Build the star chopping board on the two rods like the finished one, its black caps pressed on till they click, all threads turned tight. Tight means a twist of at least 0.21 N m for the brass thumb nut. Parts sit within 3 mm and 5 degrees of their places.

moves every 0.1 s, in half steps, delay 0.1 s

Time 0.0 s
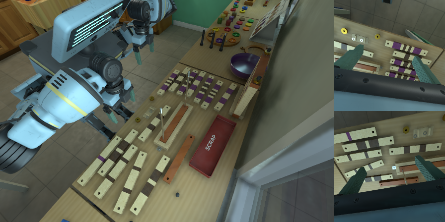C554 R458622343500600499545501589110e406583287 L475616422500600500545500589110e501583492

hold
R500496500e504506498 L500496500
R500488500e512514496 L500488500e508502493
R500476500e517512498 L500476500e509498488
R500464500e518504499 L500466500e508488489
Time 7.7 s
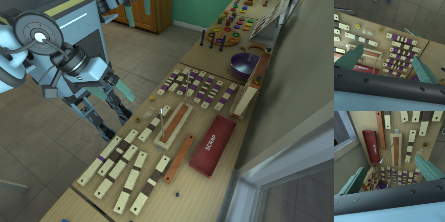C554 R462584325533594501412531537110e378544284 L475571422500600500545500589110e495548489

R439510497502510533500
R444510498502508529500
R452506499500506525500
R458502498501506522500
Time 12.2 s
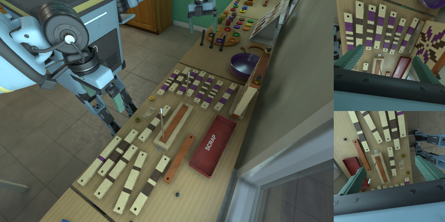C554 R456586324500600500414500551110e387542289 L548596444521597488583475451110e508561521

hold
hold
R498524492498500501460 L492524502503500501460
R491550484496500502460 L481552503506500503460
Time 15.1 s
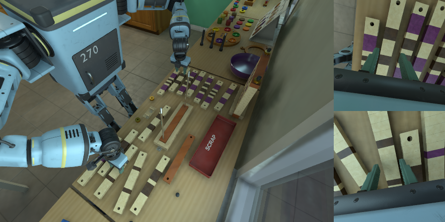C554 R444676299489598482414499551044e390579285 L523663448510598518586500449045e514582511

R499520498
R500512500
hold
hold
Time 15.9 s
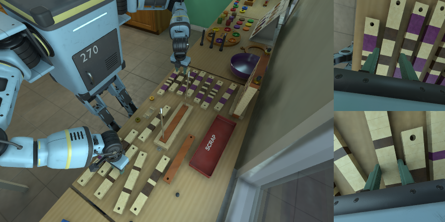C554 R444679299489598482414500551035e391581286 L523663448510598518586500449045e514582511

hold
R500486500
R500464500
R505438504e486464496 L500500500
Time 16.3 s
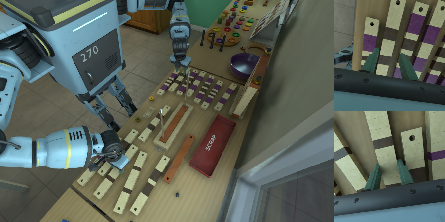C554 R444676299489598481414500551035e390579285 L523663448510598518586500449045e514582511

R510416515e491456496
R524406528e504456498
R535412543e522464502
R545412549500498500500e535464506
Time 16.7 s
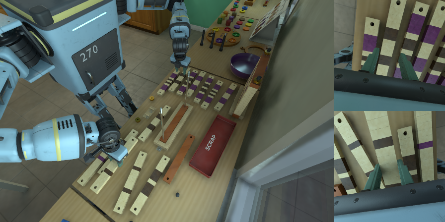C554 R449657305489598481414500551035e391570285 L523663448510598518586500449045e514582511

R546418550e541464509
R544420551e543464513
R546416552e545462516
R546418550502500499500e547462520
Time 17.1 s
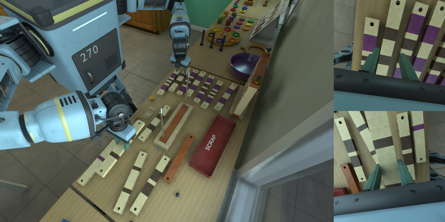C554 R458638316489598481413500550035e400562288 L523663448510598518586500449045e514582511

R544418551e549462523
R544418551e548460526
R544420551e548460531
R547420549e550460534
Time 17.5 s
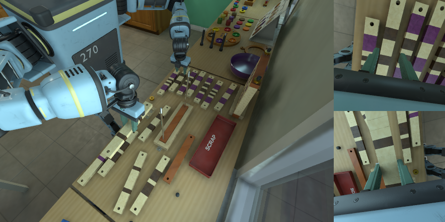C554 R468620327489598482413500550035e411553294 L523663448510598518586500449045e514582511

R552420549e551460539
R558430548e553464544
R569436544
R582454538
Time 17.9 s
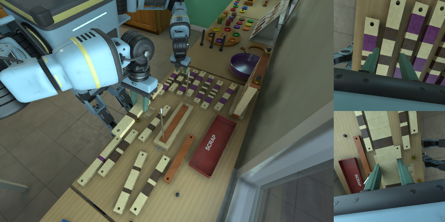C554 R481605338489598481414500550035e423545303 L523663448510598518586500449045e514582511

R594468531
R597488520
R598504513
R584512504
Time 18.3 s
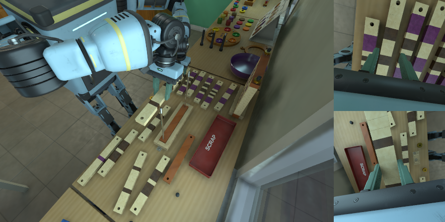C554 R502601343489598482414499550035e438547318 L523663448510598518586500449045e514582511

R557514501
R533510498501500497500
hold
hold
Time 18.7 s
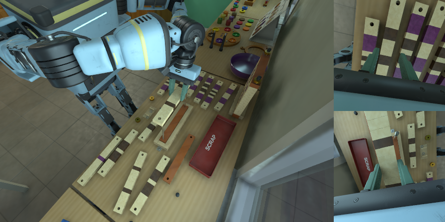C554 R510603344490598482414500550035e444550325 L523663448510598518586500449045e514582511

hold
hold
R501502543e511492521
R500504584e522492540
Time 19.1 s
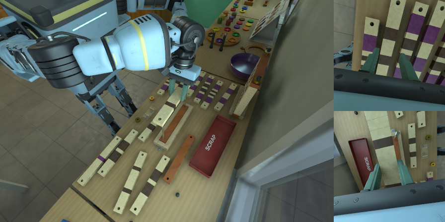C554 R510603347490598483414500550035e444549326 L523663448510598518586500449045e514582511

R499502587498500501500e520496541
R499502557e513500529
R500506525
R500510500
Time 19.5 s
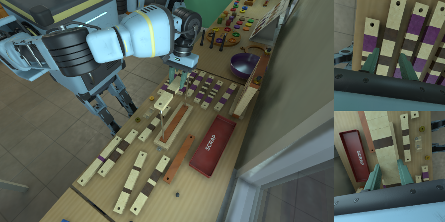C554 R510604360489598482414500550035e448549333 L523663449510598518586500449045e514582511

R499512494
R501510497
R501512502
R500516500
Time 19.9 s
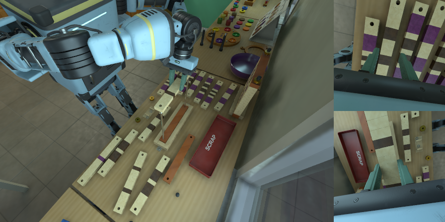C554 R510607359489598482414500550035e448550332 L523663448510598518586500449045e514582511

R500512500
hold
hold
hold
R500508500
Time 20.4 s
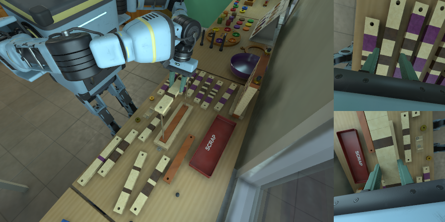C554 R510608359489598482414500550035e448551332 L523663448510598518586500449045e514582511

R500518500
R499524498500496500500
R500524500500494500500
R498518501
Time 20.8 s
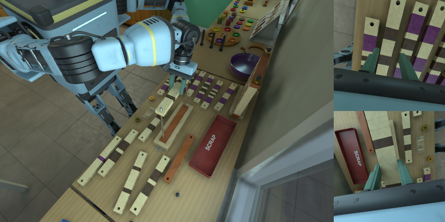C554 R510613359490598482413500549035e448554331 L523663448510598518586500449045e514582511

R498510501
R500506500500504500500
R500508500500510500500
hold
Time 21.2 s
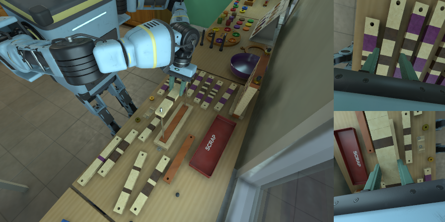C554 R510615359489598482414500551035e448555331 L523663448510598518586500449045e514582511

R500502500
R500504500500500500500
R500508500500498500500
R500506500
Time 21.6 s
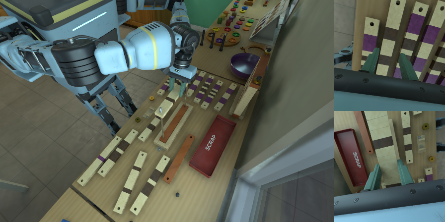C554 R510616359489598482414500551035e449555331 L523663448510598518586500449045e514582511

hold
hold
R500524500 L498518501
R500554500e504522498 L499538503
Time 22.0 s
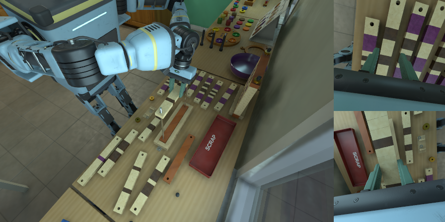C554 R510618359490598482414500551035e449557331 L523664449510598518586500449045e514582510

R500582500e507536501 L501554502499502498500
R500598500e506550503 L500558500
R498606501e507558508 L498546501
R500608500e506560511 L500532500
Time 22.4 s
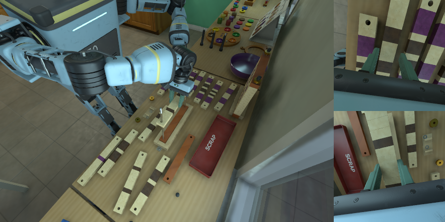C554 R510639359489598482414500551035e450567332 L523676449511598518586499449045e514587508

R499610498e506564515 L500526500
R498610501e503566519 L500522500
R500600500e503560523 L500510500
R499590498e502556524
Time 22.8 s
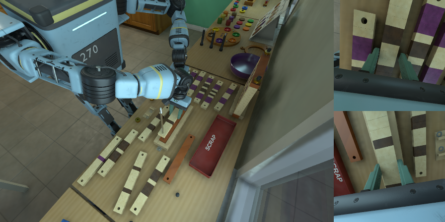C554 R510662359489598482414500551035e451581336 L523680449511598518586499448045e514589507

R499562498e501540518
R499536498
R497518499
hold
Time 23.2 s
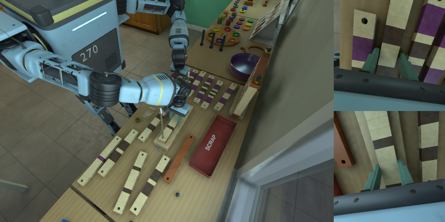C554 R510670359490598482414500551035e451587339 L523680449511598517586499449045e514589507

hold
hold
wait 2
L504498498
hold
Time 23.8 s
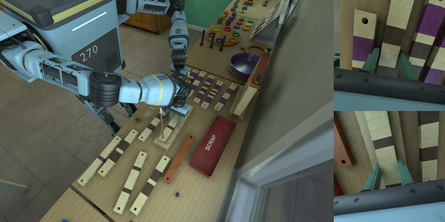C554 R510670359490598482414500551035e451587339 L523680449511598518586499449045e514589507

hold
hold
R498510501501500502511 L502498499500500500460
L502498499500500500460
L502500499500500500460
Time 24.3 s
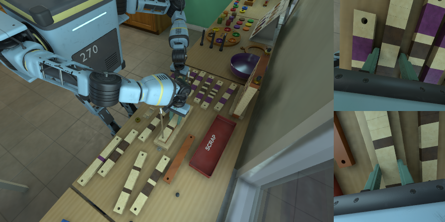C554 R510671360489598482414500550046e451588340 L523680449511598518586500449036e514589507

L502500499500500500490
R501486497 L500486500500500500490
R499466498 L498462501500500500490
R483454493 L500436496
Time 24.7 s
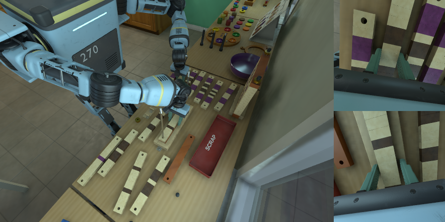C554 R510670359489598482414500551046e451585338 L523678449511598518586499449035e514588508

R451456486 L499412489
R425470475e465454414 L500400479e507458501
R409486467e456462415 L501398463e514458483
R402498467e450474420 L500408450e519466467
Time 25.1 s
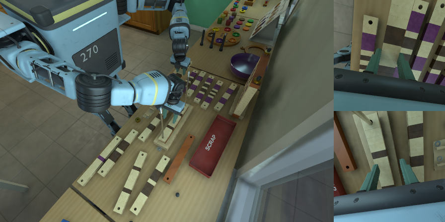C554 R498662355489598482414500551046e444576322 L524658445511598517586499449035e515579509

R404500466500500500500 L502414440e522470452
R403502464 L501418436
R406502460 L502416433
R408502457 L502418433
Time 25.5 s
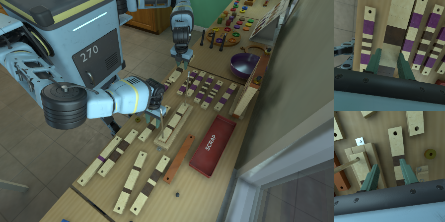C554 R477662347490598482414501550046e432572306 L524639432511598517586499449035e520573497

R412500450 L501418431
R413500445e428484448 L501418431
R417502440e424482452 L501420431
R423502437 L503422430501502502500e502452428
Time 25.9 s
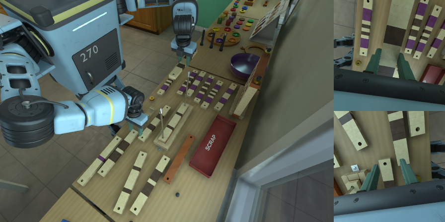C554 R458662336490598482414500551046e415569294 L524621417511598518586499449035e522565483

R426502435 L503424426e496438425
R440502444e418510467 L502434419500500500500e490440419
R458500461498500501500e436518478 L501444410e484442411
R477502478e465512490 L502458403e478456405
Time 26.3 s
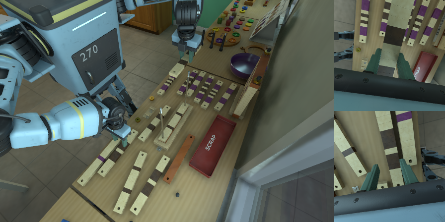C554 R443662323489598482414500551046e398570287 L525605400510598518586500449035e520552465

R493500490 L504470398e472476399
L506492397e471498395
L504504398e464508396
L502512415500500500500e464512413
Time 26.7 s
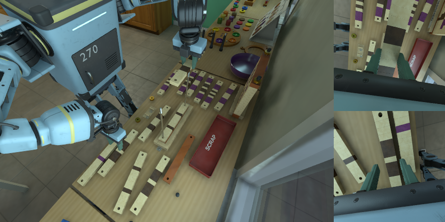C554 R442662321489598481414500550046e396571286 L525600377510598518586500449035e513550442

L502510440
L502512467
L503506489
hold
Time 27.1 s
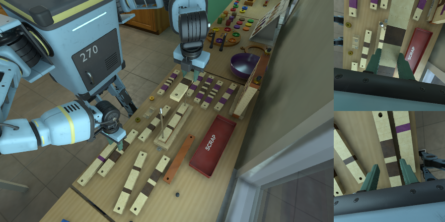C554 R442662321489598481414500550046e396571286 L525602366511598518586500449035e508552432

hold
R500500500
hold
hold
L499502503
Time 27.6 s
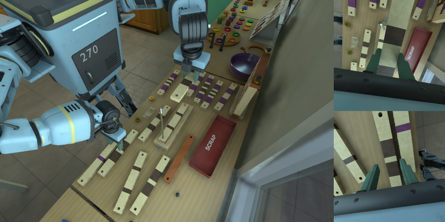C554 R442662321489598481414500550046e396570286 L526602366511598518586500449035e509552432

hold
hold
hold
L461504478
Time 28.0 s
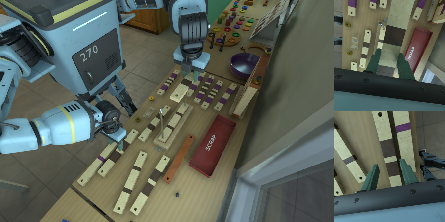C554 R442662321489598481414500550046e396570286 L526602366511598518586500449035e509552433

L423508458
L423508458
L448506471
L478508489
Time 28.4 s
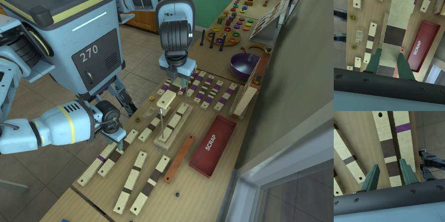C554 R442662321489598481414500550046e396570286 L511604358511598518586500449035e504553426

L500510500
L505510502
L503510501
L500514500
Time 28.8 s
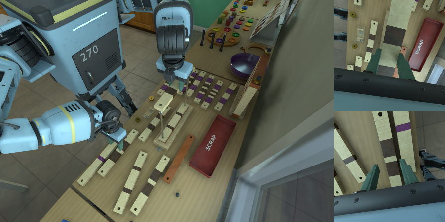C554 R442662321489598481414500550046e396571286 L511606358511598518586500449035e505554426

L500516500e501500502
hold
hold
L500498500
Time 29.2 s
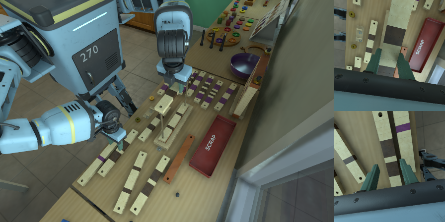C554 R442662321489598481414500550046e396571286 L511608358511598518586500449035e505554426

hold
L500502500
L500510500
L500518500
L500524500500496500500
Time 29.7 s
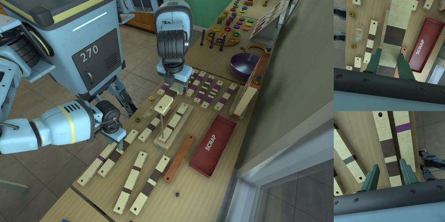C554 R442662321489598481414500551046e396571286 L511610358511598518586500449035e505556426

L500524500500494500500
L500518500500496500500
L500510500
L500506500500504500500
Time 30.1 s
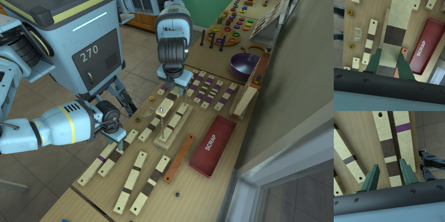C554 R442662321489598481414500550046e396571286 L511614358510598519587500451035e505558425

L500506500498510501500
hold
L501502502
L498506501500500500500
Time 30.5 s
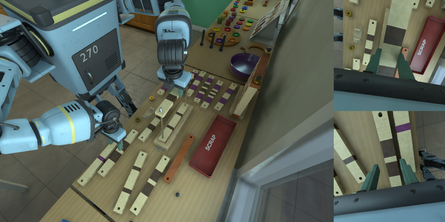C554 R442662321489598481414500550046e396571286 L511615358511598518585500448035e506558426

L498508501500498500500
L500506500
hold
hold
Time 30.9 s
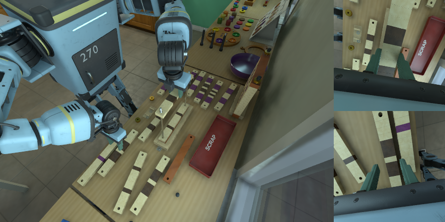C554 R442662321489598481414500550046e396571286 L511617359511598518586500448035e506559426

L500500500500498500500
hold
hold
R499510498503500505500 L500520500
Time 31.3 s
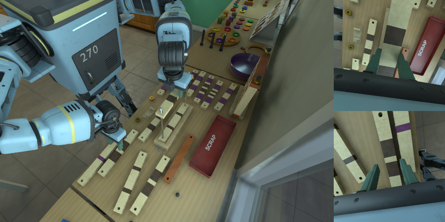C554 R442662321489598481414500550046e396571286 L511617359510598518586500449035e506559426

R497524495508500511500 L500546500
R495540491512500518500 L500576500
R496546488512500523500 L500594500e499546494
R495546491510500518500 L500602500e495548491
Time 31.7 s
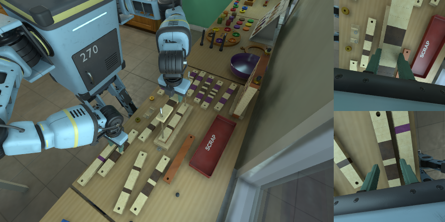C554 R441668320479597488414488550046e400575288 L511629359510598518586500449035e506567425

R497542495506500511500 L500602500e493554490
R496536497 L500602500e490558490
R499526498 L499600498e484556488
L499592498e482554487
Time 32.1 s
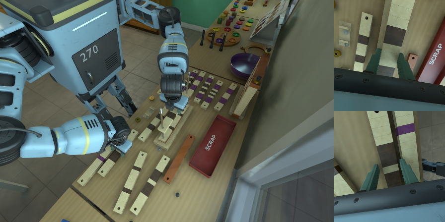C554 R440677319472596491416479550046e403579289 L511652359510598518586500449035e503579423

R503504501 L500580500e480548488
R506500499 L500556500e485532492
R507500496 L500532500
R504500495
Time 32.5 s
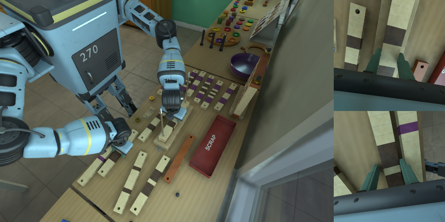C554 R441678318472596491416480549046e404579289 L511667358511598518586500449035e500587421

R504500495 L500508500
hold
R503502501499500498500
R503502505493500488500
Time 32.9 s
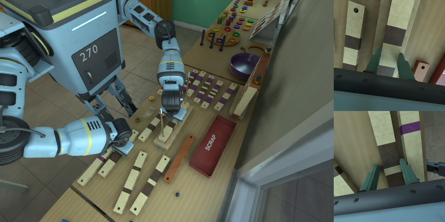C554 R442678318472596491415480550046e404580290 L511667358511598517586500449035e500587421

R505504509487500480500e483506493
R505506509486500478500e478516494
R506506506490500481500e482516496
R505502502494500489500
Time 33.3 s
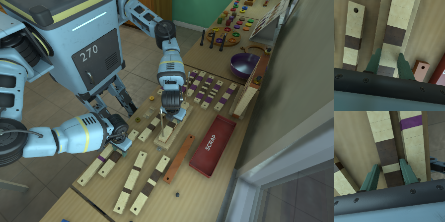C554 R442679320486598483414496550046e400582288 L511667358511598517586500449035e500587421

hold
hold
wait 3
R501502497
hold
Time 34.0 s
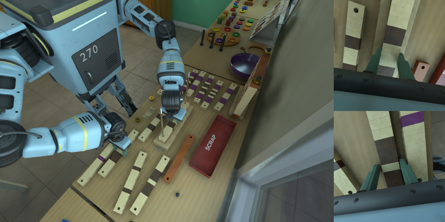C554 R443679320488598482414499550046e400582289 L511667358511598517586500449035e500587421

hold
hold
R502500499500500500460 L500508500501500502511
R502500499500500500460
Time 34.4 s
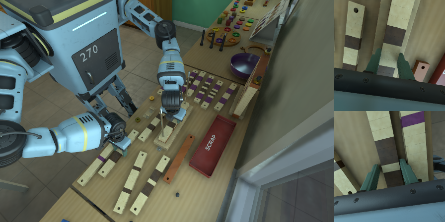C554 R443679320488598482414499550038e400582289 L511667358511598518586500449037e500587421

R502500499500500500462
hold
R500486500 L499486503
R498462501 L499464503
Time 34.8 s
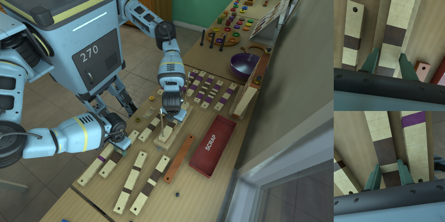C554 R443678320488598482414499550035e399582288 L511667359510598518586500449046e501587421

R504432503 L495442512
R511408503 L486432533
R521398509500500500500 L479446562
R533396514e510446501 L474478587502500499500e551468573
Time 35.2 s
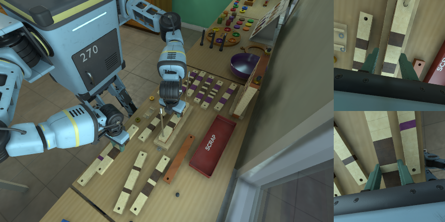C554 R445660321489598482414500550035e397573287 L509654365511598517586500449046e509579430

R544402519e527448508 L478504603e547480582
R554408521e537452514 L490512608e543490588
R560412522e541456517 L507512605e538494591
R561412524502500499500e543458520 L522514604e531494595
